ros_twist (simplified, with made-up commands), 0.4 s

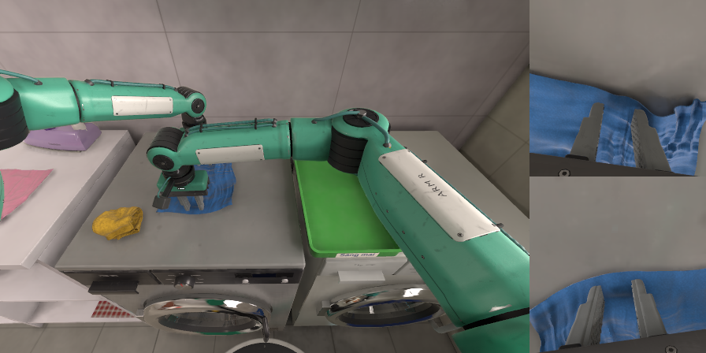R 505 200 25, 5 0 -100, -4 100 0, 28. L 691 208 27, -5 -1 -100, 5 -100 1, 28. Base. Head 0 45. Camera 138 2 510, 70 0 -71, 0 -100 0

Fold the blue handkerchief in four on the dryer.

right_twist: {linear: {x: -0.003, y: -0.001, z: -0.040}, angular: {x: 0.00, y: 0.00, z: 0.01}}
right_gripper: {position: 0.018}
left_twist: {linear: {x: -0.003, y: 0.000, z: -0.041}, angular: {x: 0.00, y: 0.01, z: 0.00}}
left_gripper: {position: 0.018}
cmd_vel: {linear: {x: 0.000, y: 0.000}, angular: {z: 0.000}}
head: {pan: 0.00, tilt: 0.00}
